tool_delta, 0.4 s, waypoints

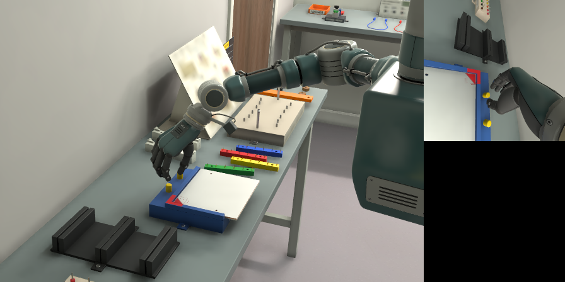R -68 720 1331, -9 98 19, -79 5 -61, 25, tips 15 27 124, 21 67 126, 4 67 125, -13 68 122, -27 69 109. Base. Camera 815, 2 43 90, 100 -4 0

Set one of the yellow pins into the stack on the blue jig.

R488506509496503514501t500500500m500500500r500500500l500499500 B500500500
